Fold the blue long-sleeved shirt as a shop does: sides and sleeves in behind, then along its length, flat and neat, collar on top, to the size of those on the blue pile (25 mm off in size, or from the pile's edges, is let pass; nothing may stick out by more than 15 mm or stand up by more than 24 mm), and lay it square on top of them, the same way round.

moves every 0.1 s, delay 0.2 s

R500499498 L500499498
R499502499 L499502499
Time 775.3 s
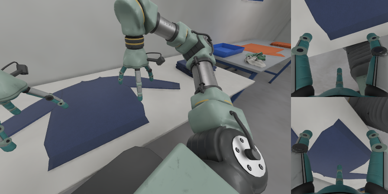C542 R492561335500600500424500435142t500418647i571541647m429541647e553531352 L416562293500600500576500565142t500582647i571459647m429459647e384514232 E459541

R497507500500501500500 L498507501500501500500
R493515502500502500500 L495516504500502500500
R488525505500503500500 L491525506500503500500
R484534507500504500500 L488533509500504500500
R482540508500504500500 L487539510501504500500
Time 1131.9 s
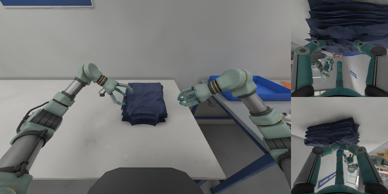C536 R547585355436569532434471431008t500488647i511506647m490506647e617585288 L466591370570570508460531586080t500548647i542476647m459476647e398577306 E500536

L478497494
L476500493
L475501493
L475501493
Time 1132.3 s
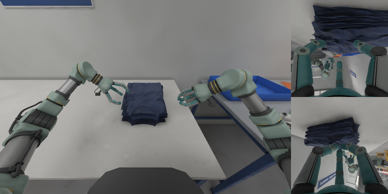C536 R547585355436569532434471431008t500488647i511506647m490506647e617585288 L460589370571570508460531586080t500548647i542476647m459476647e395575304 E500536

L475501493
L476501493
L477501493
L483500494
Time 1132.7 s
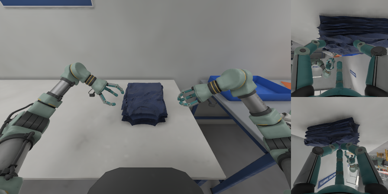C536 R547585355436569532434471431008t500488647i511506647m490506647e617585288 L452590368571570508460531586080t500548647i542476647m459476647e390575301 E500536

hold
hold
hold
hold
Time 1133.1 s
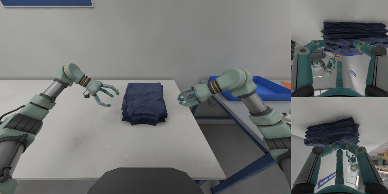C536 R547585355436569532434471431008t500488647i511506647m490506647e617585288 L446590366571570508460531586080t500548647i542476647m459476647e386575298 E500536

R500498498t500492500i506504500m493504500 L500498498t500508500i508496500m492496500
R501498496t500483500i514508500m485508500 L498498496500499500500t500517500i515492500m485491500
R503497494t500481500i520512500m479511500 L497496492500498500500t500524500i521488500m479488500
R504496492t500475500i524514500m476513500 L495495489501497500500t500526500i523487500m477487500
R505494490501500500500t500472500i525514500m475514500 L493493485501497500500t500517500m484491499
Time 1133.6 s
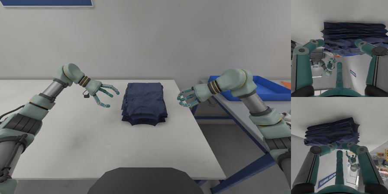C536 R547585355436569532434471431020t500481647i516509646m485509647e617585288 L446590366571570508460531586095t500556647i548472647m452473647e386575298 E500536

R506494488t500470500i525514500m475515500 L492492483501496500500i509495499
R507494487t500475500i525514500m475515500 L491491481501495500500t500503499
R508494486t500473499i524514499m476514499 L491490480501495500500t500501500m499499500
R508493486501500500500t500479500i518510500m482510500 L490490479501495499500e487507485
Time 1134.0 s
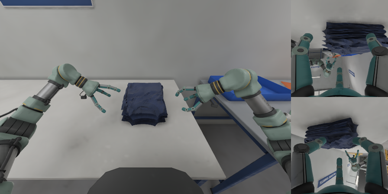C536 R548584352436569533434471431086t500448647i544525647m456525647e619584286 L444588362570570511456530585142t500581647i571459647m430460647e382576294 E500536

R508492485t500488500i512507499m488507499 L490490479501495499500
R507492485t500494500 L490491479501495499500
R508493485t500497499 L490490479501495500500
R508493486501500500500t500498499 L490490479501495500500
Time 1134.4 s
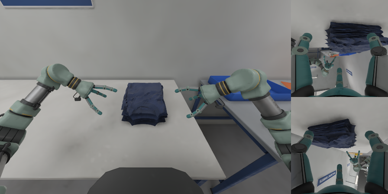C536 R551582348436569534434472431142t500420647i569540647m431540647e622584283 L440586356570570516451529582142t500582647i571459647m429459647e377578289 E500536

R508493486 L490490479501495500500
R508493486 L491491479501496500500
R508493486501499500500 L491490479501496500500
R508493485 L490491479501495500500
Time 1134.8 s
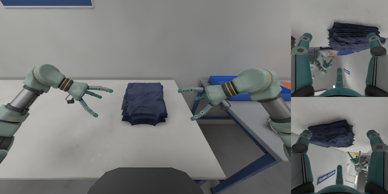C536 R554580344436569534434472431142t500418647i571541646m429541647e625583279 L437583350568570521446528580142t500582647i571459647m429459647e372579282 E500536

R508493485 L490490479501495499500
R508493485501500500500 L490490479501495499500
R508493485 L490490479501495499500
R508492486 L490490479501495500500
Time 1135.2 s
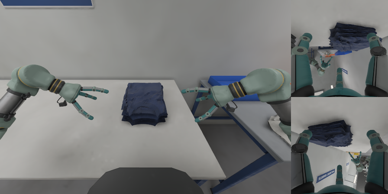C536 R556578339436568534434473430142t500418646i571541646m429541646e628582276 L434580343567569526442527577142t500582647i571459647m429459647e367578276 E500536

R508493486501500500500 L490491480501495500500
R507493486 L491491480501495500500
R507494487 L492491481501496500500
R507494488 L492492482501496500500
